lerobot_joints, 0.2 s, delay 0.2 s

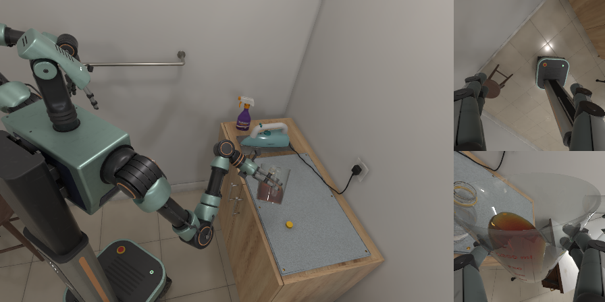R joints 10 28 121 146 109 -87, 460 -526 236, 21 -86 -46, -47 -50 72, 104, tips 0 -63 146, 12 60 147, -12 57 147. L joints 13 123 138 -58 76 -50, 314 326 329, 0 0 -100, 0 -100 0, 126, tips 0 75 145, 12 -74 147, -12 -74 147. Torso joints 711. Camera -256 -635 1055, 65 29 -70, 51 -85 12
{"right_j1.pos": 10.3, "right_j2.pos": 28.0, "right_j3.pos": 121.1, "right_j4.pos": 145.8, "right_j5.pos": 109.2, "right_j6.pos": -87.0, "right_grip.pos": 82, "right_thumb_x.pos": 0.0, "right_thumb_y.pos": -62.7, "right_thumb_z.pos": 145.6, "right_index_x.pos": 11.5, "right_index_y.pos": 59.6, "right_index_z.pos": 146.7, "right_middle_x.pos": -11.5, "right_middle_y.pos": 57.3, "right_middle_z.pos": 147.1, "left_j1.pos": 13.3, "left_j2.pos": 122.5, "left_j3.pos": 138.3, "left_j4.pos": -57.7, "left_j5.pos": 76.3, "left_j6.pos": -49.6, "left_grip.pos": 100, "left_thumb_x.pos": 0.0, "left_thumb_y.pos": 75.1, "left_thumb_z.pos": 145.4, "left_index_x.pos": 11.5, "left_index_y.pos": -74.1, "left_index_z.pos": 146.5, "left_middle_x.pos": -11.5, "left_middle_y.pos": -74.1, "left_middle_z.pos": 146.5, "t1.pos": 711.5}

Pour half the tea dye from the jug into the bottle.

{"right_j1.pos": 11.2, "right_j2.pos": 27.3, "right_j3.pos": 120.5, "right_j4.pos": 144.3, "right_j5.pos": 109.4, "right_j6.pos": -89.7, "right_grip.pos": 71, "right_thumb_x.pos": 0.0, "right_thumb_y.pos": -25.7, "right_thumb_z.pos": 144.5, "right_index_x.pos": 11.5, "right_index_y.pos": 30.8, "right_index_z.pos": 146.8, "right_middle_x.pos": -11.5, "right_middle_y.pos": 32.6, "right_middle_z.pos": 147.1, "left_j1.pos": 13.4, "left_j2.pos": 122.0, "left_j3.pos": 138.3, "left_j4.pos": -57.9, "left_j5.pos": 76.7, "left_j6.pos": -49.4, "left_grip.pos": 100, "left_thumb_x.pos": 0.0, "left_thumb_y.pos": 75.1, "left_thumb_z.pos": 145.4, "left_index_x.pos": 11.5, "left_index_y.pos": -74.1, "left_index_z.pos": 146.5, "left_middle_x.pos": -11.5, "left_middle_y.pos": -74.1, "left_middle_z.pos": 146.5, "t1.pos": 711.6}
